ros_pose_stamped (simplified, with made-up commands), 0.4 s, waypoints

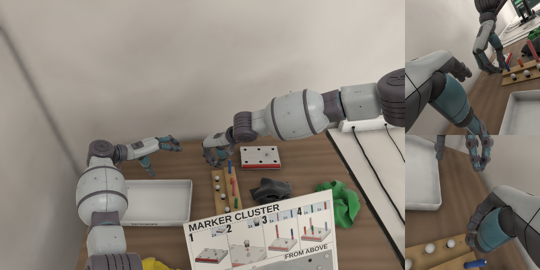R 790 56 83, 0 -1 -100, 77 64 0, 8, tips 22 46 153, 29 73 154, 6 75 154. L 824 250 122, 16 -47 -87, -27 83 -49, 119, tips 21 14 152, 30 -130 154, 6 -130 154. Base. Camera 28 240 931, 73 -14 -66, -24 -97 -6
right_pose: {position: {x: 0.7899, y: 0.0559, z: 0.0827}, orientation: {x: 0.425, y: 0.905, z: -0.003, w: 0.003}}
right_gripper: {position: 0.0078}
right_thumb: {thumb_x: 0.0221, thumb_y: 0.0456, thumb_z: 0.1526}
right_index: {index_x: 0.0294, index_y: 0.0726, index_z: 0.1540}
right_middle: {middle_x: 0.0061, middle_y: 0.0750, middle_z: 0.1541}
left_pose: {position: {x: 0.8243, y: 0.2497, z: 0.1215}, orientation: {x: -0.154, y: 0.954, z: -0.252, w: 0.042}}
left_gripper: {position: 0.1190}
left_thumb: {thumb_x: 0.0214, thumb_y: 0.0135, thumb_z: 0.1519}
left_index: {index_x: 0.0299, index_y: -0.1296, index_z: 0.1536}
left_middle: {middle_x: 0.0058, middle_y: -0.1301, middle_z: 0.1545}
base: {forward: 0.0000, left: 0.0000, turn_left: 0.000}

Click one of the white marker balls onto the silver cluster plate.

right_pose: {position: {x: 0.7899, y: 0.0494, z: 0.1388}, orientation: {x: 0.425, y: 0.905, z: -0.004, w: 0.001}}
right_gripper: {position: 0.0000}
right_thumb: {thumb_x: 0.0231, thumb_y: 0.0567, thumb_z: 0.1492}
right_index: {index_x: 0.0290, index_y: 0.0658, index_z: 0.1518}
right_middle: {middle_x: 0.0065, middle_y: 0.0702, middle_z: 0.1522}
left_pose: {position: {x: 0.8239, y: 0.2497, z: 0.1208}, orientation: {x: -0.154, y: 0.955, z: -0.252, w: 0.042}}
left_thumb: {thumb_x: 0.0213, thumb_y: 0.0135, thumb_z: 0.1519}
base: {forward: -0.0001, left: 0.0000, turn_left: 0.000}
